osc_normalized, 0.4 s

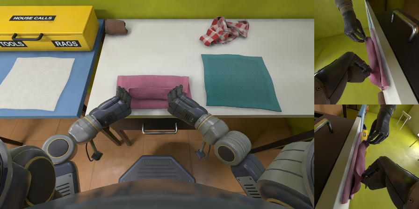R 361 -70 838, 92 3 -39, 8 96 27, 0, tips 13 38 124, 22 50 126, 2 50 127, -13 47 122, -27 49 109. L 355 116 838, 92 -3 -39, -7 97 -24, 0, tips 14 -46 123, 23 -53 127, 4 -44 123, -13 -47 122, -28 -49 109. Base. Head 0 62. Camera 95 0 1269, 47 0 -88, 0 -100 0

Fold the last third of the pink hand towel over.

[-0.052, -0.003, -0.041, 0.004, -0.226, 0.004, 1.00, 0.000, 0.000, 0.000, 0.000, 0.000, 0.000, 0.000, 0.000, 0.000, 0.000, 0.000, 0.000, 0.000, 0.000, 0.000, -0.050, 0.001, -0.041, -0.002, -0.226, -0.003, 1.00, 0.000, 0.000, 0.000, 0.000, 0.000, 0.000, 0.000, 0.000, 0.000, 0.000, 0.000, 0.000, 0.000, 0.000, 0.000, 0.000, 0.000, 0.000, 0.000, 0.000]
